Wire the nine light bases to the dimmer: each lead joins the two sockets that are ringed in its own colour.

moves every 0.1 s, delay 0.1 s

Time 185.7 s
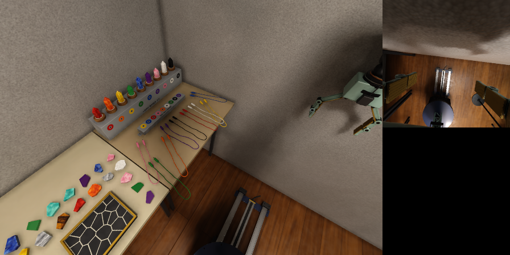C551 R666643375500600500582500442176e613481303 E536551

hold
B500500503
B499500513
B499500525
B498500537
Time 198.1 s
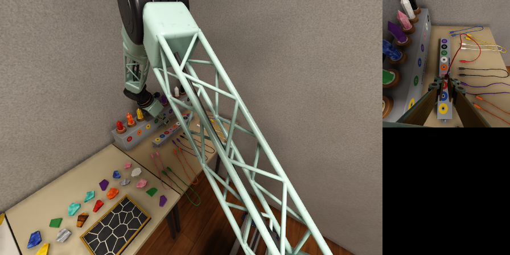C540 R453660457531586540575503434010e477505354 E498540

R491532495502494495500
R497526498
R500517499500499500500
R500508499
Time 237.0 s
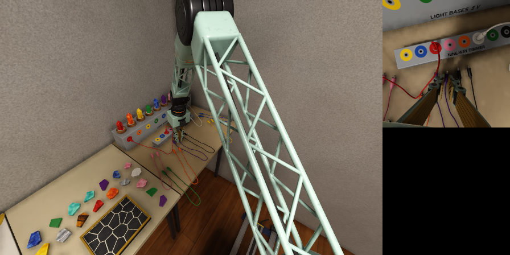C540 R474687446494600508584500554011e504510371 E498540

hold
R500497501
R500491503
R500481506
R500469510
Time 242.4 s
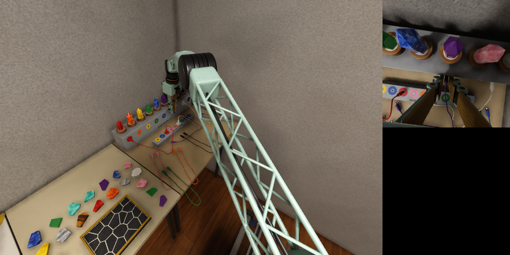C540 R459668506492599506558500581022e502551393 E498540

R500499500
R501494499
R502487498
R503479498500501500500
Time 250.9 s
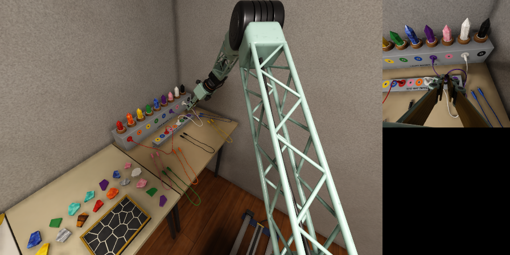C540 R493658501450581530569517570010e541516383 E498540

R504532517508493494500
R501531508504498498500
R500523502
R500513500
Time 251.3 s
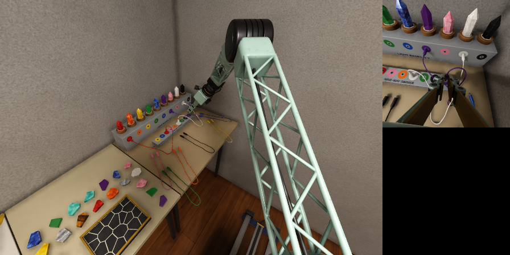C540 R495671510454582533558500581010e540527389 E498540

R500506499
hold
hold
hold
R499504500
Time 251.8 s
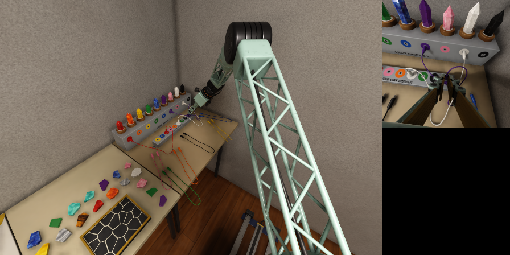C540 R495673510454582534559500581010e540529390 E498540

R499507500500501500500
R499508500
R500506500
R500506500
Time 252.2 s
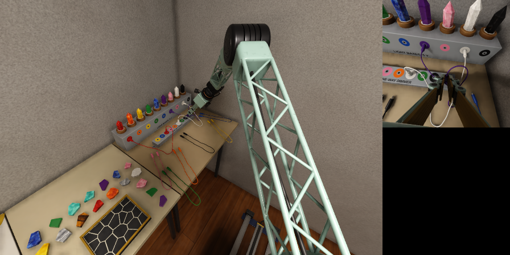C540 R495676510454582534560500580011e540530391 E498540

R500508500
R500510500
R500512500
R500514500
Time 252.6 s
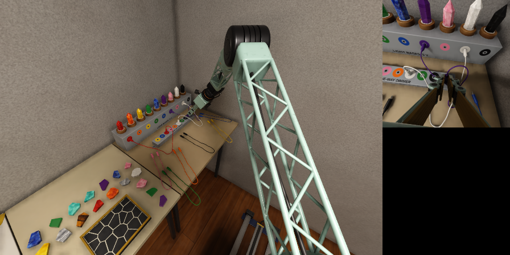C540 R495677510453581535560500580010e540531392 E498540

R499516500
hold
R500512499498500498500
hold
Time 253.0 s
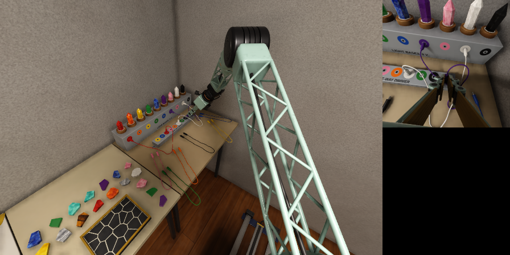C540 R495678510453581536560499580010e540532392 E498540

hold
R500507499
R500503499498500498511
R500502499
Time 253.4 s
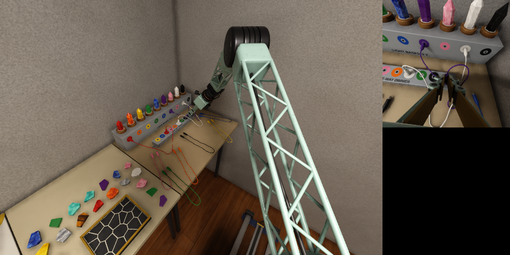C540 R495678510453581535559500580010e540532392 E498540

hold
hold
R500499500
R503494498
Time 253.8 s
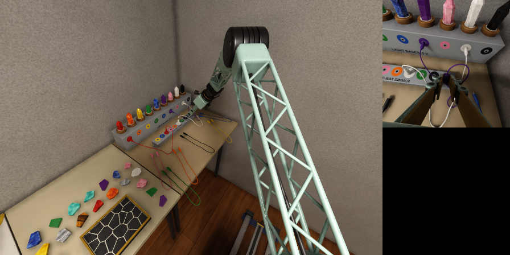C540 R495678510454582534559500580022e540532392 E498540

R506487496
R509474493498503501500
R509464493495506503500
R507463491490513507500
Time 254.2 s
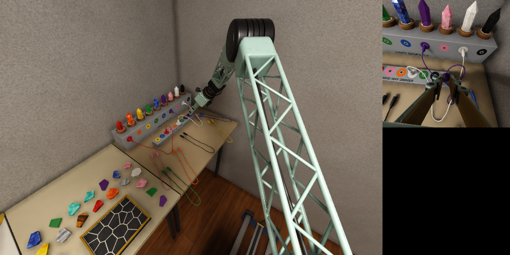C540 R498670508454582534562502578022e541527389 E498540

R504470491485520510500
R503480485482525513500
R503485478480528514500
R503492473480529515500
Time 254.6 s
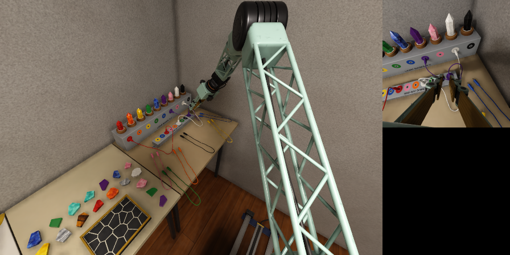C540 R500659502452582532581528551022e544517384 E498540

R503495472479529515500
R504498471479529515500
R503500471479528514500
R503501471479528514500
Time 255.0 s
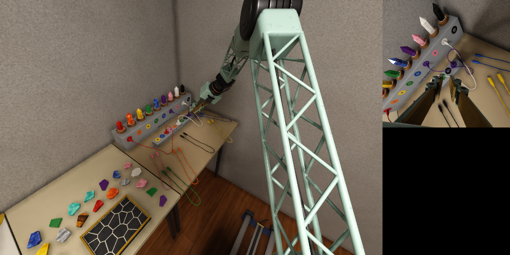C540 R501656491448580530585553506022e547509379 E498540

R504500471479528515500
R504500470479528515500
R503500471480527514500
R503501471480527514500
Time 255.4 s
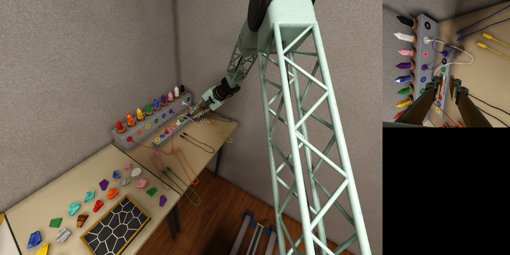C540 R503656477444577531558563448022e550503374 E498540

R504501470479528515500
R503500471479528515500
R502501471479528514500
R502502470479527514500
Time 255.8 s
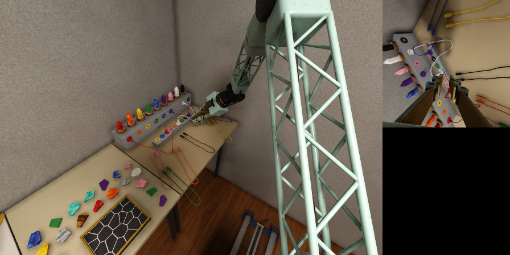C540 R504657464441573534513550414022e552497370 E498540

R503503470480527514500
R503504471480528514500
R502508471480527514500
R502514474483522512500
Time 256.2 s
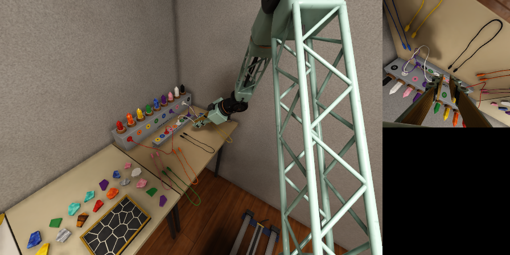C540 R506658451442571539464520409022e553493365 E498540

R502519479487517509500
R501520488492509505500
R500517495496503502500
R500511500
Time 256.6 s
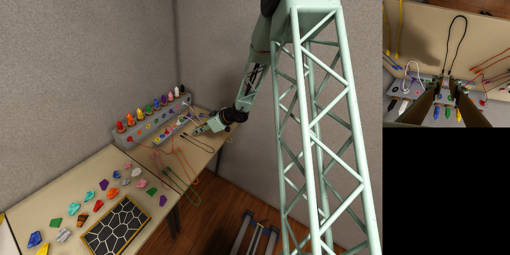C540 R506665443442571541444501417022e554495367 E498540

R500505501
hold
R500500500
hold
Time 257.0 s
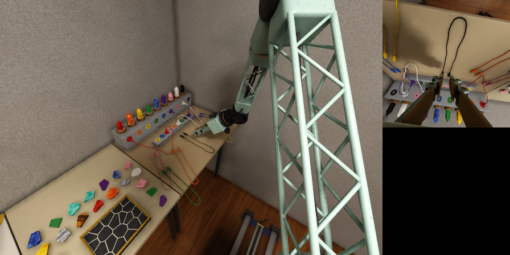C540 R507668443442571540443500418022e554497369 E498540

hold
R496502502
R490504504500501500500
R481507507500502500500
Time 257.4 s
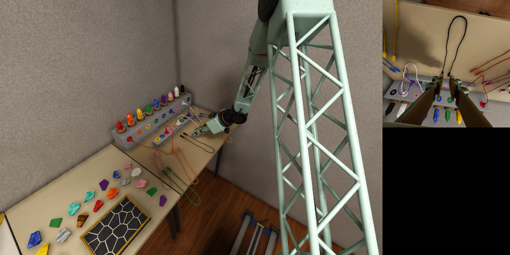C540 R506668444442571540443500417022e554497369 E498540

R474510510500503500500
R469514513500504499500
R468515513501504499500
R472515512501504500500
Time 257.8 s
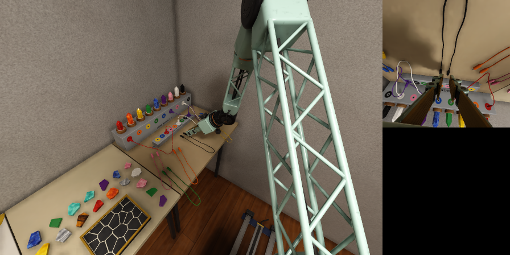C540 R495672448443571541440499420022e545501373 E498540

R478518510501504500500
R484520508
R488521506
R493518505
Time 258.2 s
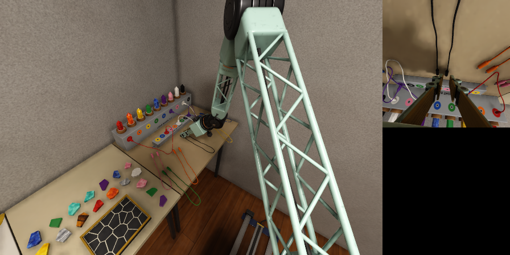C540 R484682453446571544437500422022e535508377 E498540

R496514503
R499508501
R500503500
hold
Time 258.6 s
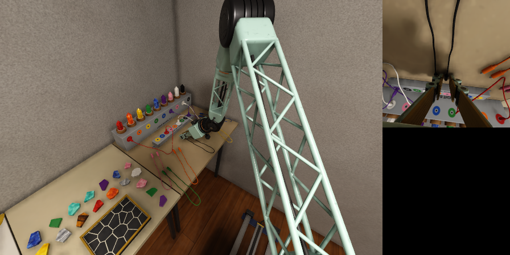C540 R483687454446571545437500422022e533514381 E498540

hold
hold
R500500500500500500478
hold
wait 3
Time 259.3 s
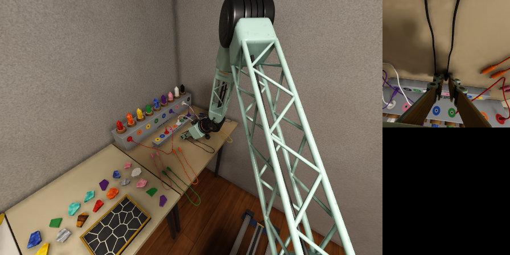C540 R483687454446571545437500423016e533514381 E498540

hold
R500497500
R500490500
R500479500502498499500
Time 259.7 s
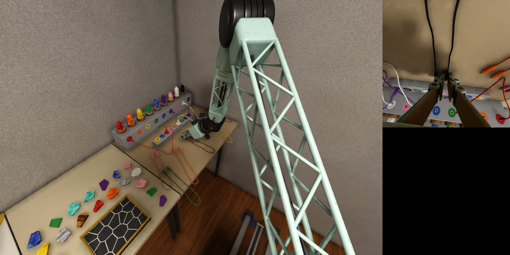C540 R483686454446571545437500423010e533514381 E498540

R500468500507492496500
R501465500512485491500
R501468502517478487500
R500473505521473485500
